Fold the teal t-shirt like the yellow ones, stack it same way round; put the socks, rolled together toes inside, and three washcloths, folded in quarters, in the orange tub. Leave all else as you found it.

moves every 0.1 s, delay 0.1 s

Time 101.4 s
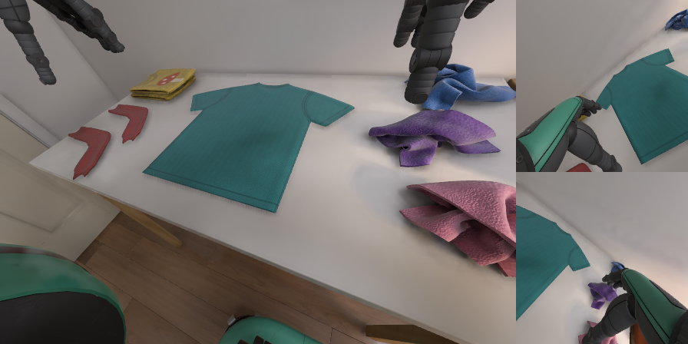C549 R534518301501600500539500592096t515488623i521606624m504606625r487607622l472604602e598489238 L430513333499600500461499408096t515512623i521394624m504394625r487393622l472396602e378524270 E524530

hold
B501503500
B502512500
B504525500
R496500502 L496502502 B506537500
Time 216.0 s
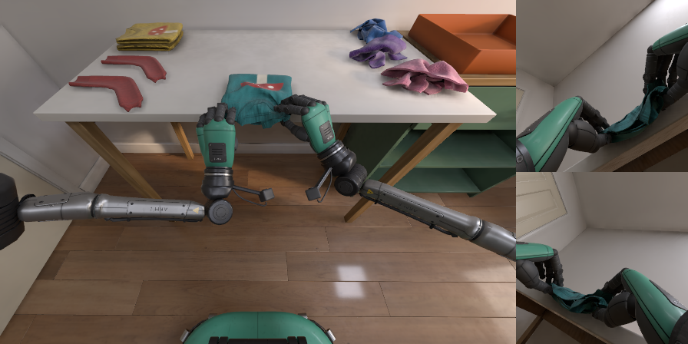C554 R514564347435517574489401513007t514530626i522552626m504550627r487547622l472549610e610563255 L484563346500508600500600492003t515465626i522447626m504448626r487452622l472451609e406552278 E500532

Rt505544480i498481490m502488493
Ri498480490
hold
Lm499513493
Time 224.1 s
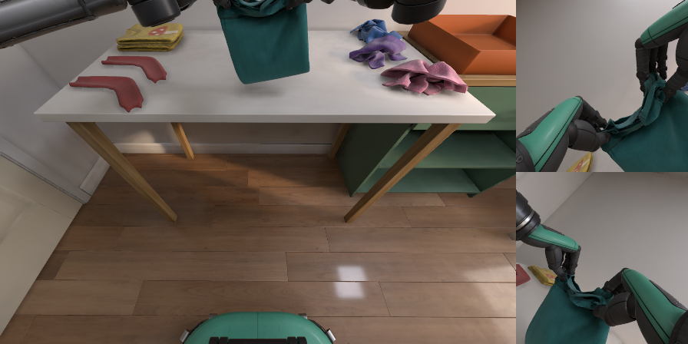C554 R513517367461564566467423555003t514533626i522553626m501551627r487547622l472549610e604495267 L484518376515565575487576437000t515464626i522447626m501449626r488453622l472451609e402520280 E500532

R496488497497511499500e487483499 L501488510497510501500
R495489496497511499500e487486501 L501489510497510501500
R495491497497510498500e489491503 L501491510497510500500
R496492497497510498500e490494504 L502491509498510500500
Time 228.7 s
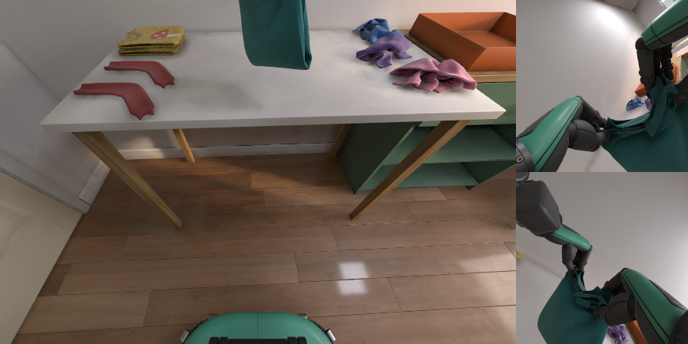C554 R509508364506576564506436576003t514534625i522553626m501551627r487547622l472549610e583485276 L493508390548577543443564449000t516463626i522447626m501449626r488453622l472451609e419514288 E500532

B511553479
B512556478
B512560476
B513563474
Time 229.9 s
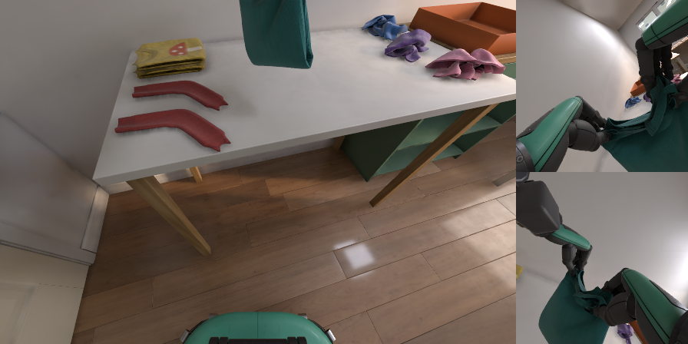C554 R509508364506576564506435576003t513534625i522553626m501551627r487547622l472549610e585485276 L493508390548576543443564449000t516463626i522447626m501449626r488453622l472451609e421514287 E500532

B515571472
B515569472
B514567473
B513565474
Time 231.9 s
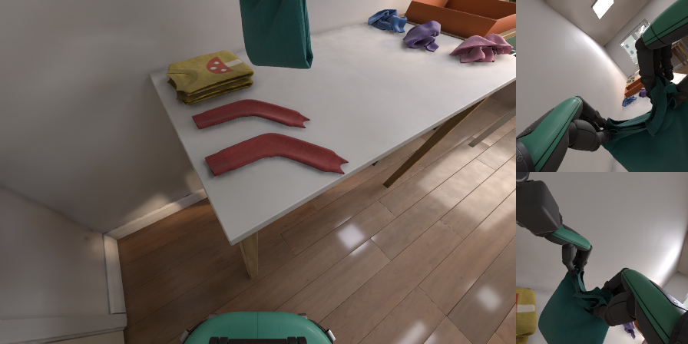C554 R509508364506576564506436576003t513534625i522553626m501551627r487547622l472549610e582485276 L493508390548577543443564449000t516463626i522447626m501449626r488453622l472451609e418514289 E500532

hold
hold
hold
hold
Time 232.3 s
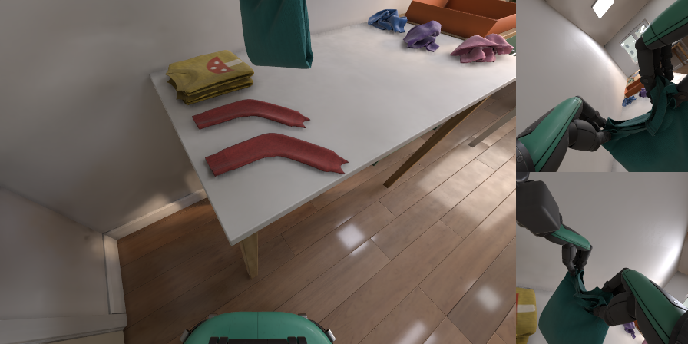C554 R509508364506576564506436576003t513534625i522553626m501551627r487547622l472549610e582485275 L493508390548577543443564449000t516463626i522447626m501449626r488453622l472451609e418514289 E500532

hold
hold
hold
hold
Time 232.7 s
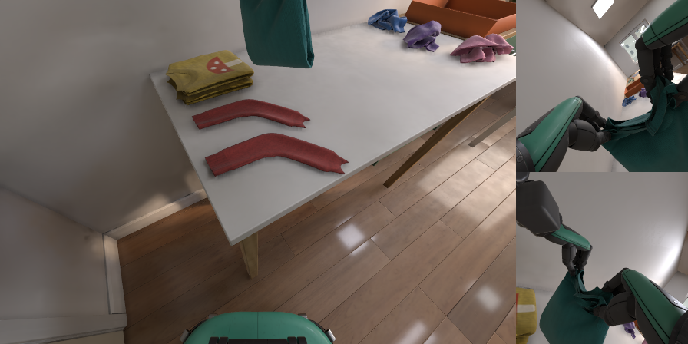C554 R509508364506576564506436576003t513534625i522553626m501551627r487547622l472549610e582485275 L493508390548577543443564448000t516463626i522447626m501449626r488453622l472451609e418514289 E500532

B502503500
B509510500
B516518500
B522524500
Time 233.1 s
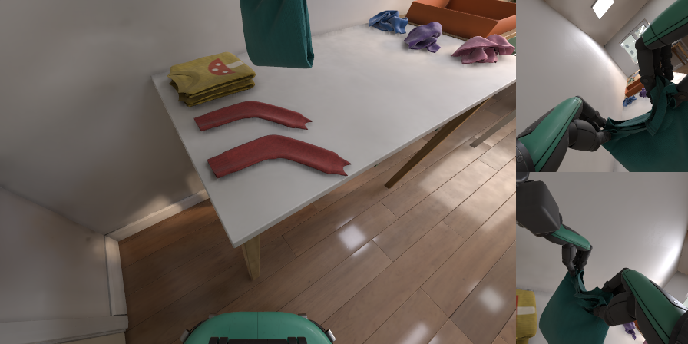C553 R509508364506576565506435576003t513534625i522553626m501551627r487547622l472549610e582485275 L493508390547577544443564449000t516463626i522447626m501449626r488453622l472451609e418515289 E500532

B523526500
B520524500
B514517500
hold
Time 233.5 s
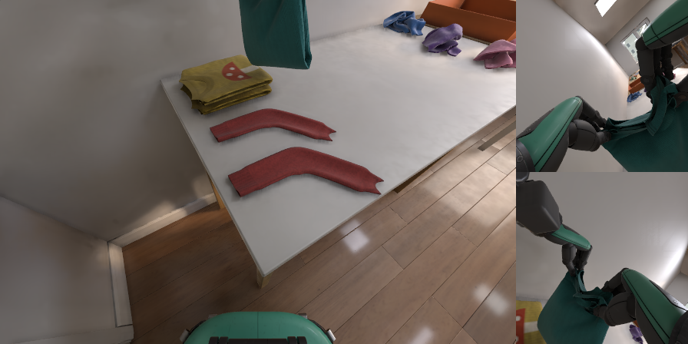C554 R509509364506577564506436576003t513534625i522553626m501551627r487547622l472549610e583484274 L493509390548577543444564448000t516463626i522447626m501449626r488453622l472451609e420514287 E500532

hold
hold
hold
hold
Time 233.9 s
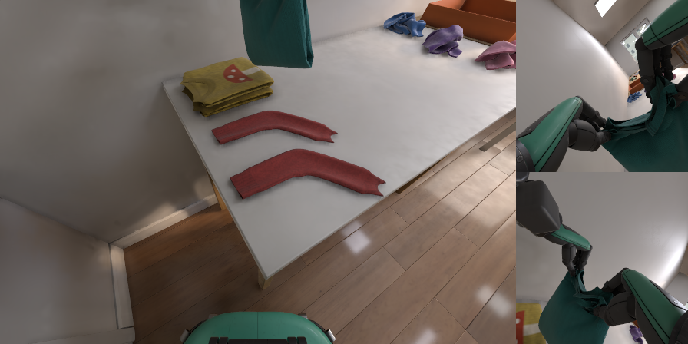C554 R509508364506576564506435576003t513534625i522553626m501551627r487547622l472549610e581485276 L493508390548577543443564449000t516463626i522447626m501449626r488453622l472451609e418514289 E500532

hold
hold
hold
hold
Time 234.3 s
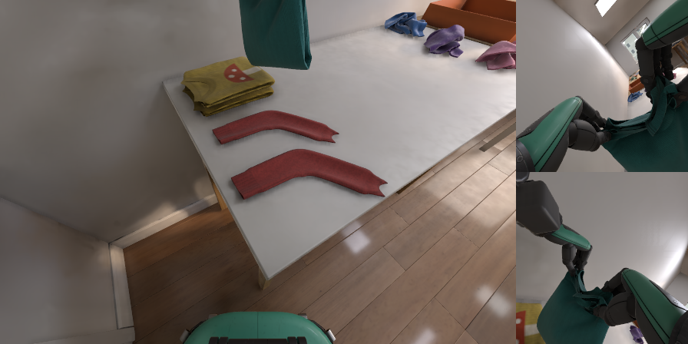C554 R509508364506577564506436576003t513534625i522553626m501551627r487547622l472549610e582485275 L493508390548577543443564448000t516463626i522447626m501449626r488453622l472451609e418514289 E500532

hold
hold
hold
hold
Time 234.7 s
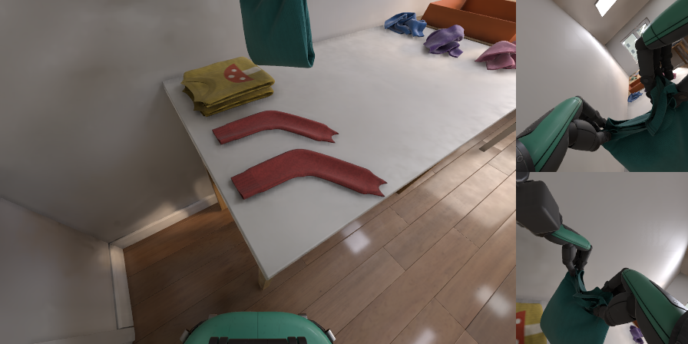C554 R509508364506576564506436576003t513534625i522553626m501551627r487547622l472549610e582485275 L493508390548577543443564448000t516463626i522447626m501449626r488453622l472451609e418514289 E500532

R498500503 L497498502
R496501506499500500500 L494497505
R495502509498500500500 L492497508499499501500
R494502511498500501500 L491497509
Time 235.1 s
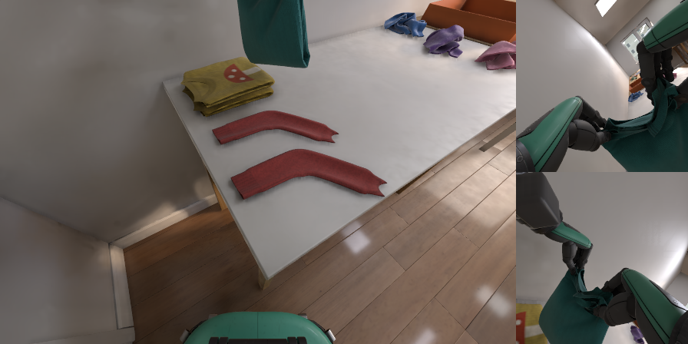C554 R508509365506577563506436577003t513534625i522553626m501551627r487547622l472549610e581485276 L492508392548577543443564448000t516463626i522447626m501449626r488453622l472451609e419514289 E500532

R493502512498500501500 L490496509500499501500
R493502512497501500500 L490496509499499501500
R493502511 L489496510499499501500
R494502511498500501500 L490496509500499501500
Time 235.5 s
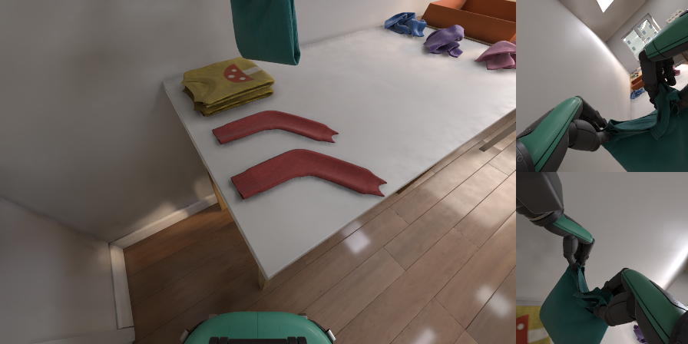C554 R505510370506579561507439579003t513534625i522553626m501551627r487547622l472549610e576486279 L488507395546578543443563447000t516463626i522447626m501449626r488453622l472451609e423513290 E500532

R495502510498500501500 L492496508500499501500
R496501507e493499501 L494497506
R498500503 L496498503
hold
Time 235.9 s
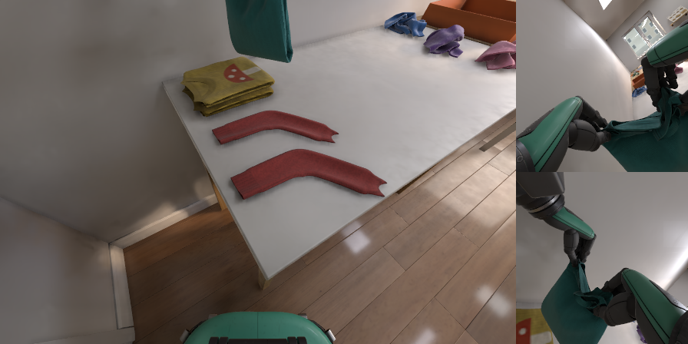C554 R503511375506581559508441580003t513534625i522553626m501551627r487547622l472549610e572487281 L484506399545579543443562446000t516463626i522447626m501449626r488453622l472451609e428512291 E500532

hold
L500499500
hold
R500500500
hold
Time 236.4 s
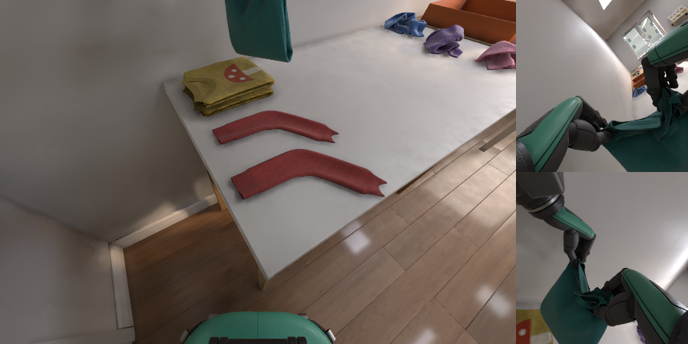C554 R503511375505581559508441580003t513534625i522553626m501551627r487547622l472549610e572487281 L484505399545579543443562446000t516463626i522447626m501449626r488453622l472451609e428512291 E500532

hold
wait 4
Le502503502
Le504508503
Le505510503
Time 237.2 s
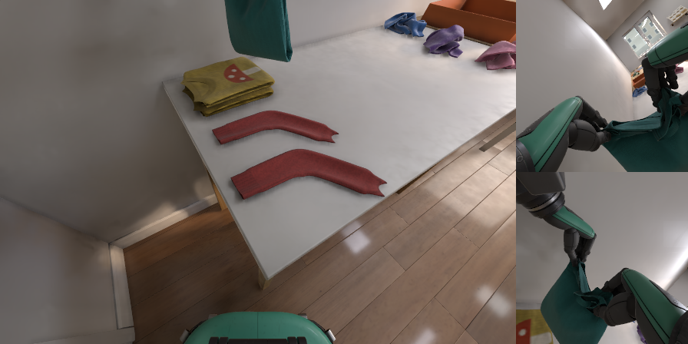C554 R503511375505581559508441580003t513534625i522553626m501551627r487547622l472549610e572487281 L484505399545579543443562446000t516463626i522447626m501449626r488453622l472451609e428512291 E500532

Le506510503
L500499499e507509504
Le508509504
Le509508504
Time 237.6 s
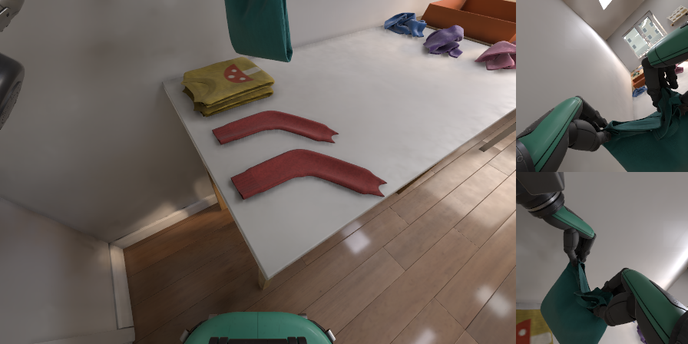C554 R503511375505581559508441580003t513534625i522553626m501551627r487547622l472549610e572487281 L484505399545579543443562446000t516463626i522447626m501449626r488453622l472451609e431517293 E500532

L500499500e509506503
R498501499498501500500 L503499502499500501500e512498501
R495503500497501500500 L505500504
R493505500497501500500 L507501505499500502500
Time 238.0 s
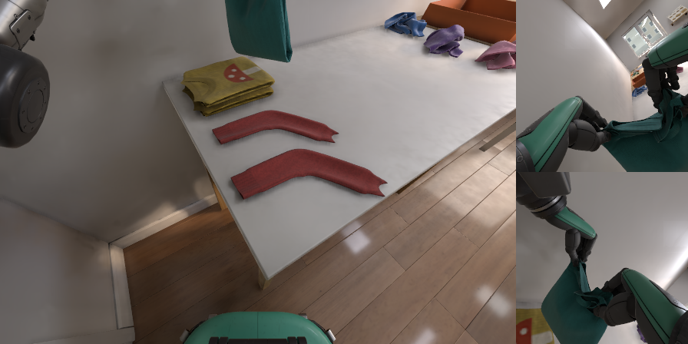C554 R502512375506582557508442581003t513534625i522553626m501551627r487547622l472549610e571487281 L485505400544579542443561445000t516463626i522447626m501449626r488453622l472451609e435518294 E500532

R492507500496502501500 L507502506498499502500
R492509500495503501500 L505501506498499502500
R493510500495503500500 L505504504498499503500e531465492
R494510499496502500500 L505507501499500503500e523476494
